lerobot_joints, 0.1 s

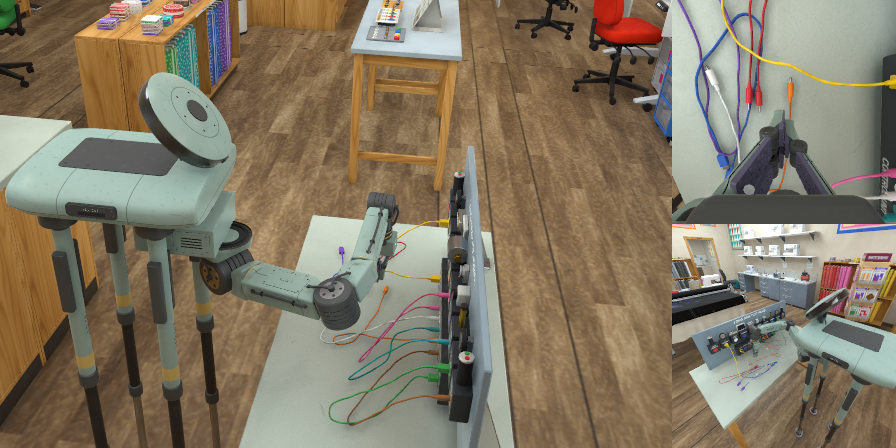R joints 35 98 -74 117 104 -92 3, 614 203 92, 4 14 -99, 99 -16 2, 0. Torso joints 582. Base. Camera 672 -1475 1259, -10 85 -52, 99 13 3
{"j1.pos": 35.4, "j2.pos": 98.4, "j3.pos": -73.8, "j4.pos": 117.1, "j5.pos": 103.6, "j6.pos": -92.2, "j7.pos": 3.3, "grip.pos": 0, "t1.pos": 581.7, "forward.pos": 0.0, "left.pos": 0.0, "turn_left.pos": 0.0}

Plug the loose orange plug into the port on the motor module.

{"j1.pos": 32.6, "j2.pos": 96.3, "j3.pos": -78.2, "j4.pos": 114.9, "j5.pos": 99.6, "j6.pos": -89.6, "j7.pos": 2.0, "grip.pos": 20, "t1.pos": 581.5, "forward.pos": 0.1, "left.pos": 0.1, "turn_left.pos": 0.0}
